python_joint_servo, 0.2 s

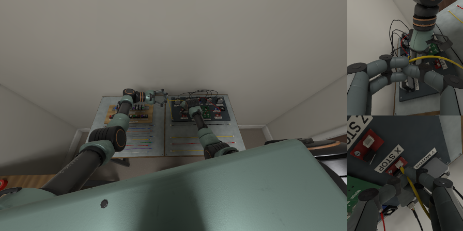R joints 14 -3 72 -4 -53 -38, 613 -213 54, 53 -1 -85, 66 64 41, 0, tips 0 -3 145, 12 7 148, -12 2 145. L joints 42 -9 33 67 -78 -52, 602 -83 217, 0 -95 -31, -77 20 -61, 0, tips 0 5 129, 12 -3 130, -12 -3 130. Torso joints 888. Base. Camera 121 -15 812, 50 -11 -86, -22 -98 0
right.servo_j([0.236, -0.059, 1.249, -0.077, -0.925, -0.662])
right.gripper.move(0.000)
right.move_thumb(0.000, -0.003, 0.145)
right.move_index(0.012, 0.007, 0.148)
right.move_middle(-0.012, 0.002, 0.145)
left.servo_j([0.735, -0.165, 0.571, 1.165, -1.357, -0.903])
left.gripper.move(0.000)
left.move_thumb(0.000, 0.005, 0.129)
left.move_index(0.012, -0.003, 0.130)
left.move_middle(-0.012, -0.003, 0.130)
torso.move(0.888)
base.move(0.000, 0.000, 0.000)

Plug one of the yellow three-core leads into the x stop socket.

right.servo_j([0.237, -0.061, 1.253, -0.083, -0.929, -0.661])
right.move_thumb(0.000, 0.006, 0.140)
right.move_index(0.012, -0.006, 0.143)
right.move_middle(-0.012, -0.004, 0.143)
left.servo_j([0.728, -0.166, 0.584, 1.163, -1.359, -0.898])
left.move_thumb(0.000, -0.009, 0.118)
left.move_index(0.012, 0.009, 0.123)
left.move_middle(-0.012, 0.008, 0.122)
